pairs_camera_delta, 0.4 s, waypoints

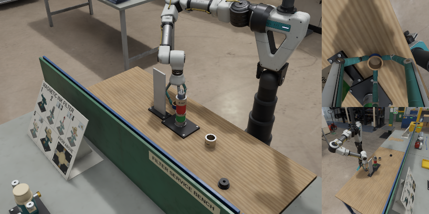R 89 -17 1886, 1 80 60, 94 19 -27, 45, tips 0 -29 199, 25 14 199, -25 15 199. Base. Camera 1968, -1 -80 -60

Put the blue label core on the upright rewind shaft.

position x=+0 y=-20 z=-18 grip=-19 thumb thumb_x=+0 thumb_y=+34 thumb_z=-12 index index_x=-42 index_y=-24 index_z=-19 middle middle_x=+42 middle_y=-25 middle_z=-20 | base forward=+0 left=+0 turn_left=+0.0
